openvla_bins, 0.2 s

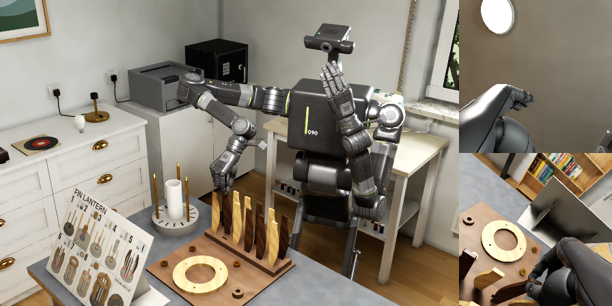R -13 129 1591, -1 90 43, -69 30 -66, 0, tips 15 38 124, 17 54 126, 6 44 67, -10 40 59, -21 40 54. L 328 -244 1476, -34 -81 47, 22 42 88, 96, tips 15 12 123, 21 -106 124, 4 -106 125, -13 -107 122, -28 -104 102. Base. Camera 1885, 0 -90 -44

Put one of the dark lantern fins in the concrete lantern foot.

128 128 128 128 128 128 0 129 128 128 128 128 128 128 128 127 128 128 128 128 129 127 128 128 128 128 128 128 255 128 128 128 128 128 128 128 128 128 128 128 128 128 128 128 128 128 128
